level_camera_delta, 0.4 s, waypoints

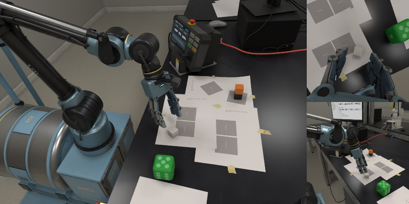R -14 560 525, 19 95 -24, -78 0 -63, 61. Camera 646, -8 68 73, 99 12 0

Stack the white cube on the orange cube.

R511554486500505500500
